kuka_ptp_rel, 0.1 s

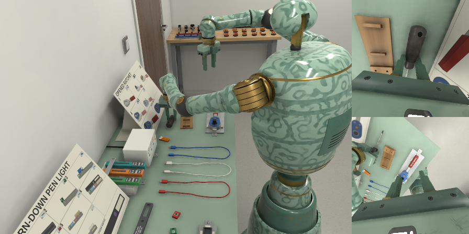R joints 120 2 -109 63 -92 103 23, 531 2 271, 0 0 -100, 1 -100 0, 46. L joints 68 16 -54 50 88 -111 11, 611 207 19, 0 0 -100, 75 66 0, 28. Torso joints 349. Base. Camera -564 984 875, 71 -48 -52, -60 -80 -8

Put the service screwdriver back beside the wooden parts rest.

L: GRIP(18.0)
